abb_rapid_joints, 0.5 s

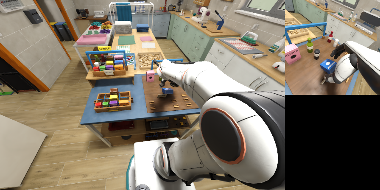R joints 4 -9 129 -58 43 89, 559 -111 157, 27 11 -96, 39 -92 1, 84, tips 21 14 177, 34 119 178, 9 119 178, -14 57 94, -30 55 85. Torso joints 484. Base. Camera 17 148 686, 64 -7 -76, -11 -99 0
MoveAbsJ [3.8,-9.0,128.8,-57.5,43.3,89.4], vmax, fine, tool0;
g_MoveTo 84.0;
Set_thumb [21.3,13.7,176.7];
Set_index [33.8,119.0,178.2];
Set_middle [9.2,119.1,177.8];
Set_ring [-14.2,57.1,93.8];
Set_little [-30.4,55.2,84.5];
Set_torso [483.8];
Set_base [0.0,0.0,0.0];

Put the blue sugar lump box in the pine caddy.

MoveAbsJ [0.5,-6.1,130.0,-68.2,53.6,114.9], vmax, fine, tool0;
Set_thumb [21.3,13.4,176.7];
Set_index [33.8,119.2,178.3];
Set_middle [9.2,119.3,177.8];
Set_ring [-14.5,57.0,94.1];
Set_little [-30.1,55.3,84.6];
Set_base [-0.1,0.1,0.0];
